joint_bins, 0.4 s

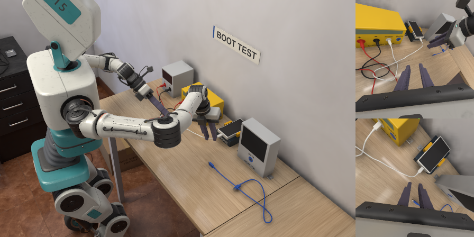R joints 103 49 -109 97 -95 71 6, 554 -271 83, 27 -2 -96, 66 -73 20, 24. L joints 60 21 -69 124 -142 78 90, 430 -89 122, 48 -55 -69, -18 -83 53, 30. Torso joints 332. Base. Camera -68 -1217 1109, 34 69 -63, 90 -44 0

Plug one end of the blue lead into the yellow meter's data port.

136 118 117 123 137 145 77 48 128 128 128 128 128 128 128 60 128 128 128 128
